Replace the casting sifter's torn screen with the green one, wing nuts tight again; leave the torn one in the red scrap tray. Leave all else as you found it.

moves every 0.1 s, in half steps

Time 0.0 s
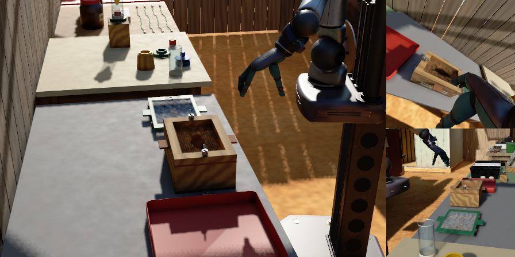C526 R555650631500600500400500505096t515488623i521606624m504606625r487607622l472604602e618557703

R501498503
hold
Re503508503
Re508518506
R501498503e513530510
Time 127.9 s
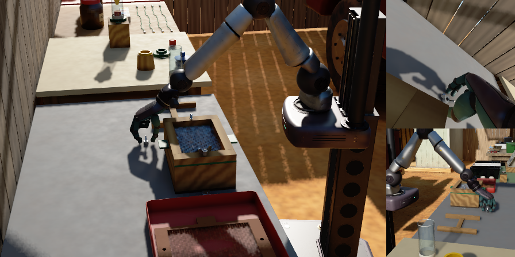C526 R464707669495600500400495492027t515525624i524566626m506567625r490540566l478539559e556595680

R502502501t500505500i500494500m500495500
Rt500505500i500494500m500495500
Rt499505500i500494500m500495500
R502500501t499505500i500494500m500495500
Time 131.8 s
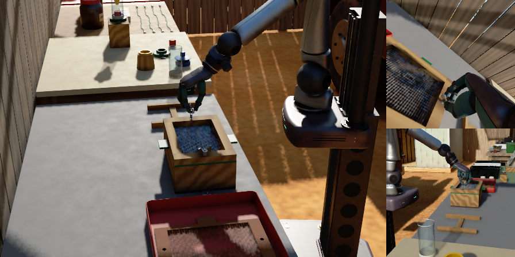C526 R502674658495600500401495485007t514533624i524556626m506554625r490543556l478542551e602577691

R501508503
R498516504
R498524506
R498524504
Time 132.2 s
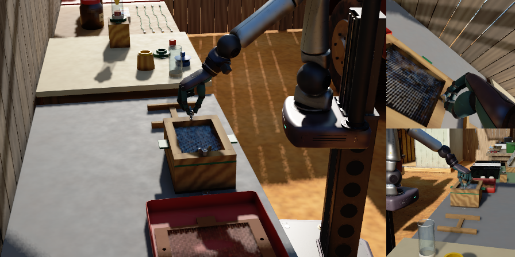C526 R502676658495600500401495485007t514533624i524556626m506554625r490543556l478542551e601577690

R501518503
Rt503513497i498490497m500496498
hold
Rt503515495i497490496
Rt503517494i497489495m499495497
Rt503519493i497488495m499494497
R501502503t501509498i499494498m500497499
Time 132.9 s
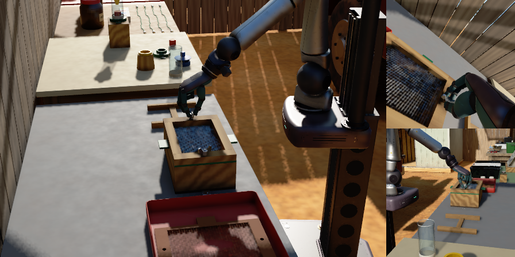C526 R502678658495600500401495485007t514533624i524555626m506554625r490543556l478542551e600577689

R499502502t500500501i500500501m501500500
R497502501t500497500i500502500m500502500
Rt500496500i500504500m500505500
Rt501491499i500513500m500513500r500499502l500499501
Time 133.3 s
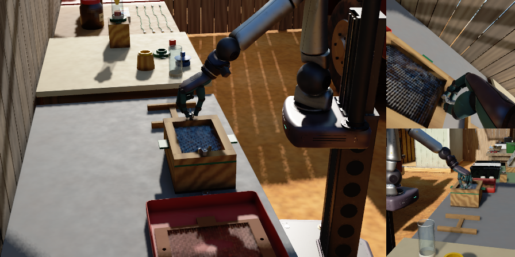C526 R501678658495600500401495485015t514529625i525559626m507558625r490543556l478542551e599577688

R497500501t501479499i499519499m500521500r500497503l501497503
R497498501499500497500t501479499i499522499m500522500r500498506l501498505
R496498500t500488500i499516499m500516501r500499504l500499503
R495498502m500508500l500500502
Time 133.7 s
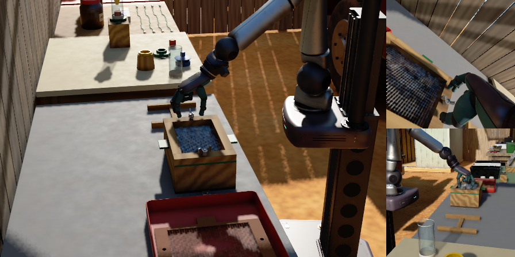C526 R501678658496600500401496485059t515508624i524583626m507583625r490540562l478539556e599577688

R495498502501500498500r500500502l500500502
R496498500t500501500
R494498500502500496500r500500502l501500502
R493500501r500500502
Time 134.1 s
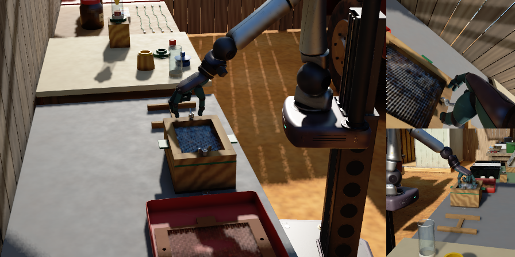C526 R500678658498600500401498485060t515509624i524584625m507584625r490540564l479539558e598577687

R493498501500500496500r500500502l500500502
R493498501r500500502
R493498501l500500501
R495500496501500498500
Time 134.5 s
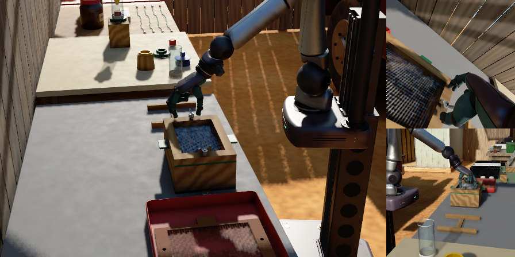C526 R498678658499600500401499485060t515509624i524584625m507584625r490540566l478539559e596578687

R498500488
R496498477
R490498466
R476498464
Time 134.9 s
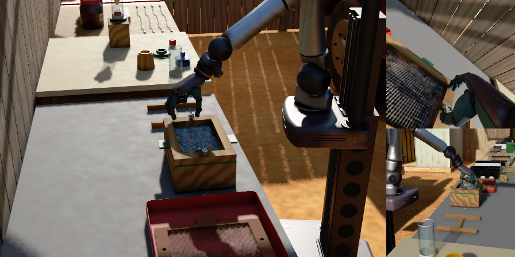C526 R497678654500600501401500485060t515509624i524584625m507584625r490540566l479539560e595578685

R461500473
R451500493
R448498516e462512487
R457498536e472508499
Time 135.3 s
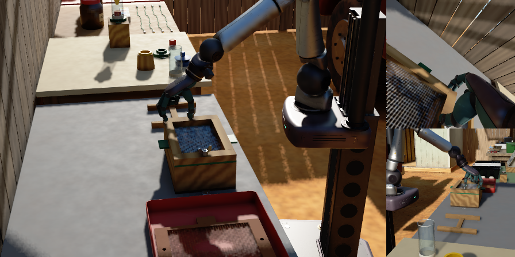C526 R490678652500600501401500485064t516505624i524584625m507584625r490540566l479539560e589580682

R477498551t500505500e486502514
R501498556t499506500e505496524
R526500554t497505500e523490529
R544500540t496503500e535488525
